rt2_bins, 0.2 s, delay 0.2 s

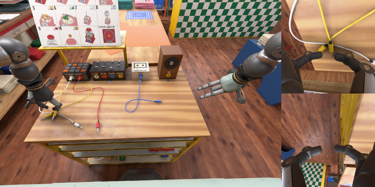R 502 -416 100, 31 -12 -94, 1 99 -12, 25, tips 0 -22 128, 23 102 129, 0 20 131, -23 102 129. L 456 446 46, -10 13 -99, -18 -98 -12, 24, tips 0 22 129, 23 -101 131, 0 -20 131, -23 -102 129. Base. Camera 131 -2 543, 64 -1 -77, -2 -100 0

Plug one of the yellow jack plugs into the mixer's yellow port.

0 128 128 128 128 128 128 205 128 128 128 128 128 128 128 128 128 128 128 128 127 124 121 128 128 128 207 128 128 128 128 128 128 128 128 128 128 128 128 128 128 128
